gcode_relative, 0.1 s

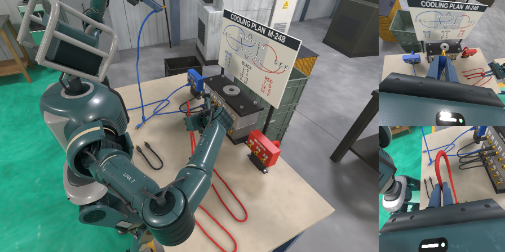R 370 -152 299, -6 80 -59, 100 5 -3, 7. L 398 222 598, 78 -25 -58, -32 -95 -2, 16. Base. Camera 105 -694 808, 32 67 -67, 90 -43 1

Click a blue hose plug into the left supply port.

T1 G91 G1 X3.9 Y9.4 Z-0.6 A-3.2 B0.4 C-4.8 S4.4
T2 G91 G1 X0.0 Y0.0 Z0.0 A0.0 B0.0 C0.0 S0.4
